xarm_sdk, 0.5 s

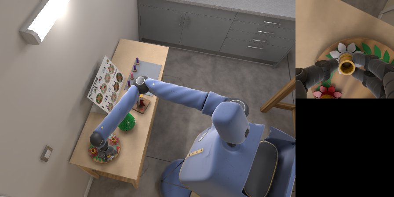R 665 257 74, 0 -1 -100, 78 62 0, 24, tips 0 -24 176, 15 23 178, -15 24 177. Base. Camera 244 424 1576, 25 -42 -87, -85 -52 1
arm.set_servo_cartesian([665.0, 257.4, 73.8, 180.0, 0.4, 128.3])
arm.set_gripper_position(136)
arm.move_thumb(0.0, -23.6, 176.1)
arm.move_index(15.2, 23.0, 177.6)
arm.move_middle(-15.2, 23.7, 177.4)
base.move(0.0, 0.0, 0.0)

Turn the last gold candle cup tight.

arm.set_servo_cartesian([668.4, 257.7, 75.1, 180.0, 0.5, 185.1])
arm.set_gripper_position(150)
arm.move_thumb(0.0, -25.0, 176.1)
arm.move_index(15.2, 24.3, 177.5)
arm.move_middle(-15.2, 23.9, 177.9)
